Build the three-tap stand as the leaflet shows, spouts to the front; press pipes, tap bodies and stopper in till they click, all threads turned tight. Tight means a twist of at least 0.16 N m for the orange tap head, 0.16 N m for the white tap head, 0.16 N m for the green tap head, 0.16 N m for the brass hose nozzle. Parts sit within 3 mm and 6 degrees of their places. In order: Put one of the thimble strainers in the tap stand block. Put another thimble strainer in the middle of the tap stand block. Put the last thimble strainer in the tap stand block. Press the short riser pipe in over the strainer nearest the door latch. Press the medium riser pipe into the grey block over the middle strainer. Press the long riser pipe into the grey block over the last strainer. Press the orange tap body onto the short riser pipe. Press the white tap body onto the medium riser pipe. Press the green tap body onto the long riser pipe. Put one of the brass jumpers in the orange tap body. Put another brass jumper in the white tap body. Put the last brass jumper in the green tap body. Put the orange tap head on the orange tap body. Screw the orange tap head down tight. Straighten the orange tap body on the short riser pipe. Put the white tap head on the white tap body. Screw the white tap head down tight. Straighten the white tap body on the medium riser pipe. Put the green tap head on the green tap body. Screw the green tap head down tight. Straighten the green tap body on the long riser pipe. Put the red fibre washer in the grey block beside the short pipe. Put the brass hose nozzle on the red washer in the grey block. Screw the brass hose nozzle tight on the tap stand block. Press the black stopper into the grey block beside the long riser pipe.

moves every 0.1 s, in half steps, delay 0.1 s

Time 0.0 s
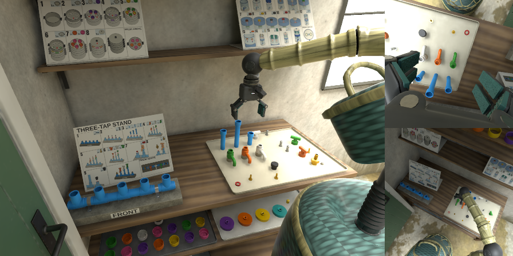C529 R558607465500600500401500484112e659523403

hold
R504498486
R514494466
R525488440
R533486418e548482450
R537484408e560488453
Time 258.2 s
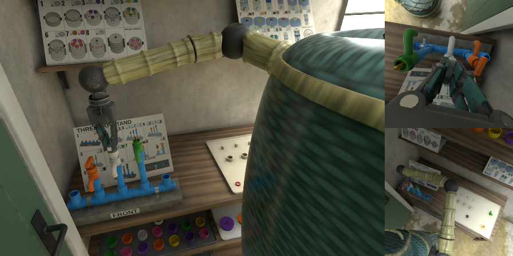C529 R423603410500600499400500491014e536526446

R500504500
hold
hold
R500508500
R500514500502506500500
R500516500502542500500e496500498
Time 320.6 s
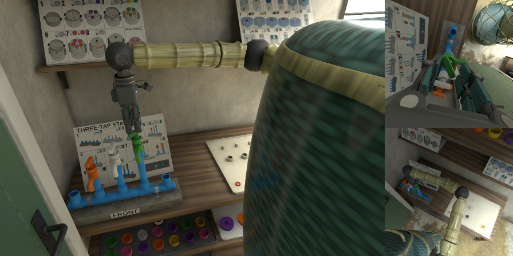C529 R444587415500600500536500407040e558539455

R500510500500414500500e500506500
R500530500500440500500e504516502
R500538500500466500500e502526502
R500522500500486500500
hold
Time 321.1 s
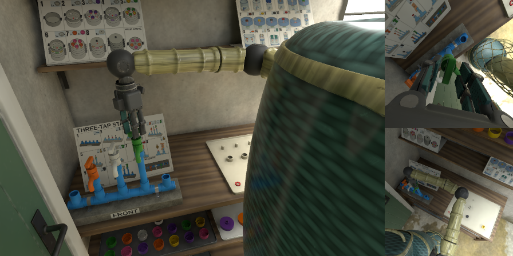C529 R445593415500600500576499435040e558543455

hold
R500498498500500502460
hold
hold
hold
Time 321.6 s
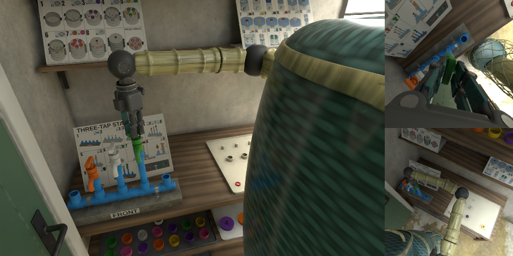C529 R445593415500600500576500435014e558543455

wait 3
R500500500
R500504500
R500510500
R500514500500520500500
R500514500500562498500e500508500
R500514500500592498500e500510500
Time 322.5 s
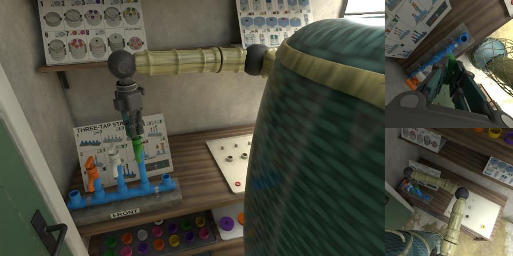C529 R445593415499600500572500431014e559542455

R500514500500602498500e500508500
R500514500500604498500e500506500
R500514500500606498500e500504500
R500514500500606498500e500504500
R500514500500606498500e500502500
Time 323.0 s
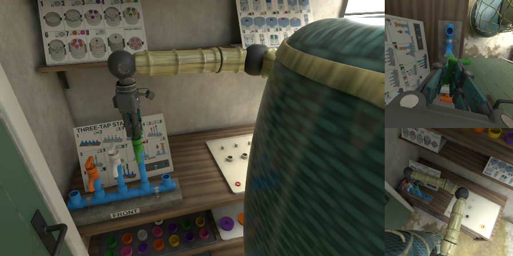C529 R445593415499600500479500402014e558543455

R500514500500604500500e500502500
R500514500500604500500e500506500
R500514500498606500500e500504500
R500514500498606500500e500500500
R500514500498604500500e500502500
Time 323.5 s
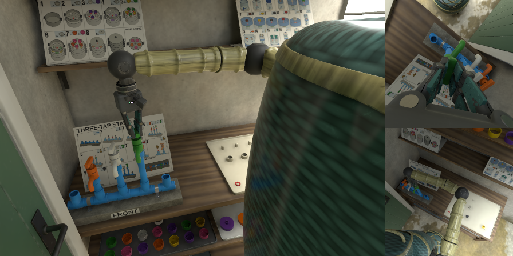C529 R445593415499600501411500455014e558542455

R500514500498604500500e498510500
R500514500498606500500e498506500
R500514500498606500500e498506500
R500510498500586500500e500504500
R500504498500544500500
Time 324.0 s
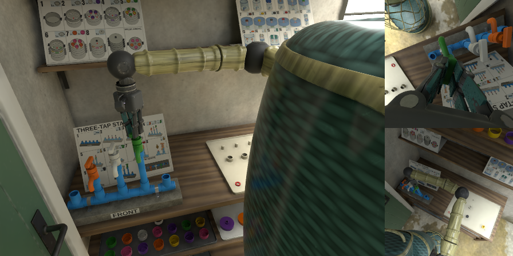C529 R445593415500600501417500556014e558541455

R500502500498512500518
hold
R500500500
hold
hold
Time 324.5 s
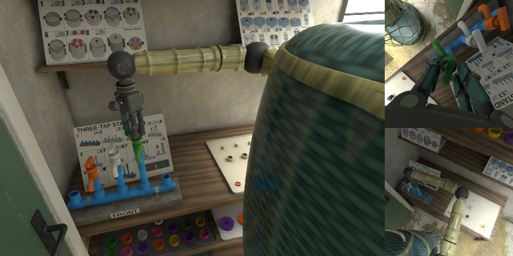C529 R445593415500600500424500565032e558541455

hold
R500478500500490500508
R500458498500472500500e498478498
R500466498500442500500e496490498
R500490498500416500500e500502500
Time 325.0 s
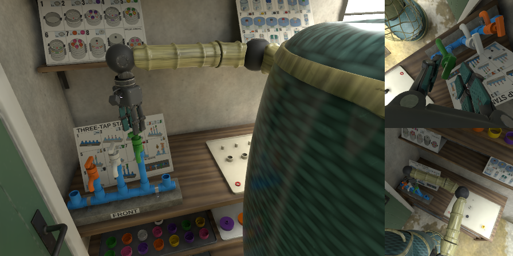C529 R445587415500600500411500545040e558538455

R500500500500404500500e498508500
R500500502500400500500e498508500
R500500500500400500500e500502500
R500502498500400500500e500504500
R500500500500400500500e500504500
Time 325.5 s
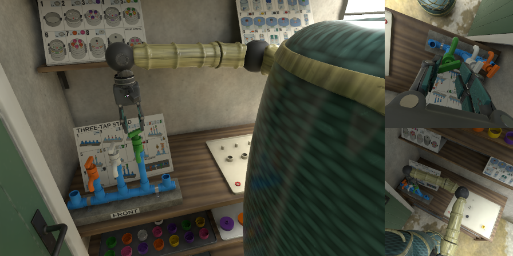C529 R444587415500600500407500464040e558539455

R500500500500400500500e500504500
R500500500500400500500e500504500
R500498498500400500500e498508500
R500500498500400500500e500504500
R500502500500400500500e500502500
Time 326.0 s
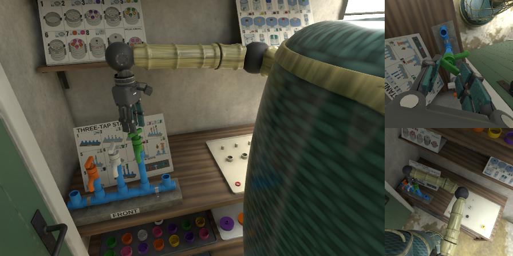C529 R444587415500600500484500401040e558541455

R500500500500402500500e500504500
R500498500500402500500e500502500
R500500498500400500500e500504500
R500514500500418500500
R500536500500446500500
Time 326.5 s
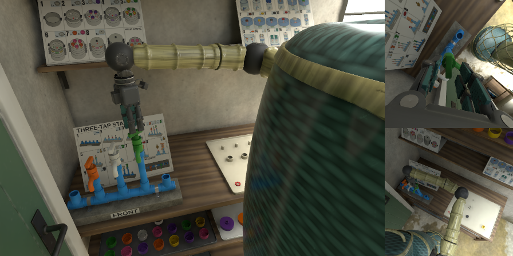C529 R444587415500600500563500422040e558541455

R500536500500472500500
R500516500500490500500
hold
R500498498500500500460
Re502514500
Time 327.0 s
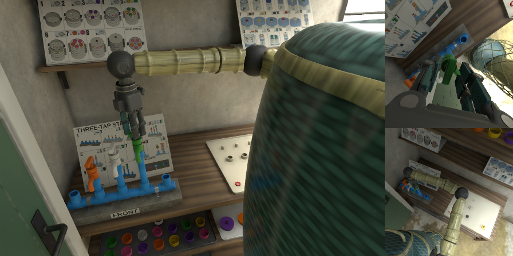C529 R445593415500600500576500435040e558543455

hold
hold
hold
R500502500
hold
R500506500e500512502
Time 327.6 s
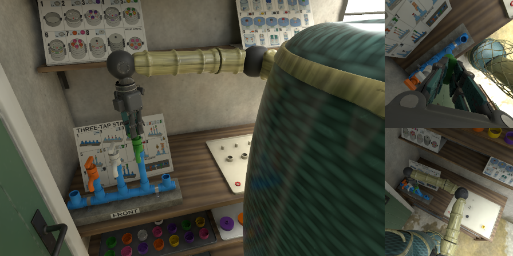C529 R444593415500600500576500435014e558544455

R500514500
R500516500500528500500
R500516500500570500500e502510502
R500516502500596500500e502514502
R500516502500604500500e502510502
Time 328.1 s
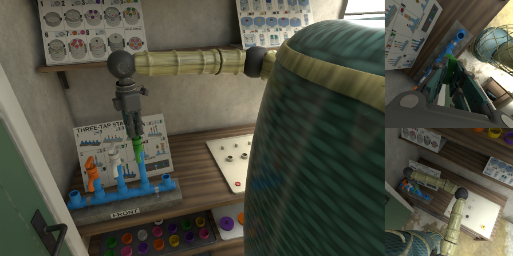C529 R444593415500600500542500409014e558545455

R500516500500604500500e500508500
R500516500500604500500e502508502
R500516500500606500500e502508502
R500516500500606500500e502508502
R500516500500604500500e500508500
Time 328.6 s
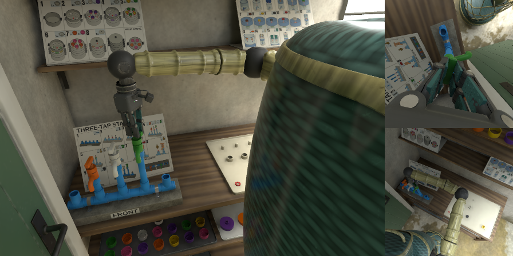C529 R445593415500600500456500410014e558545455

R500516500500604500500e500508502
R500516500500606500500e500508500
R500516500500606500500e500508502
R500516500500604500500e502510500
R500516500498604500500e498508500
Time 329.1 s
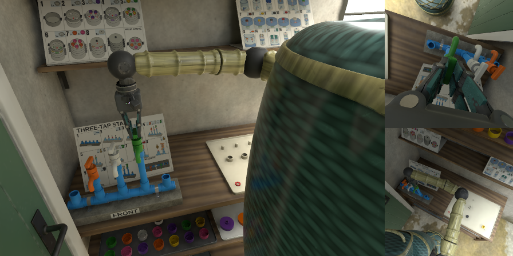C529 R445593415499600500400500496014e558545455

R498514500498606500500e500506502
R498514500500606500500e500508502
R500512500500578500500e498506500
R500506500500536500518e500506500
R500502500
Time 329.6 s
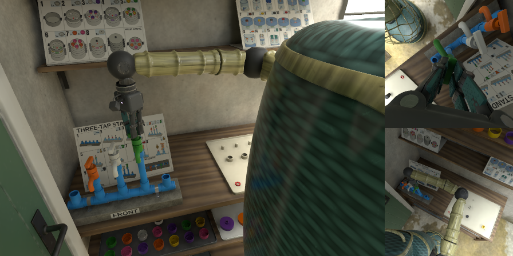C529 R445593415500600501424500565014e558545455

hold
hold
hold
hold
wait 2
R500496500500498500508
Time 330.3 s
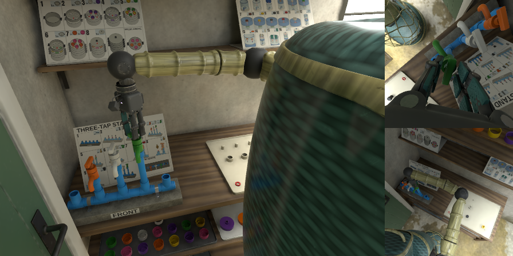C529 R444593415500600500424500565032e558546455

R500478500498488500500
R500460498498472500500
R500468498500444500500e496484498
R500488498500416500500e494504498
R498500500500402500500e498506500
